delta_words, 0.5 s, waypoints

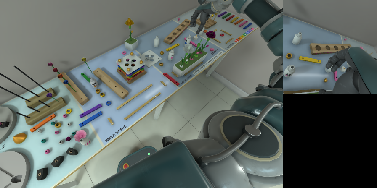R 291 367 617, -2 100 1, -18 -1 98, 46, tips 15 16 124, 23 77 125, 6 77 125, -10 41 66, -21 40 58. Base. Head -26 60. Camera 619, 0 87 49, 100 0 0

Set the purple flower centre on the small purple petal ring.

R left 168 down 19 near 96 tipnear 1 ccw 18 open 1t500500500i500500500m500500500l500499501 B500500500
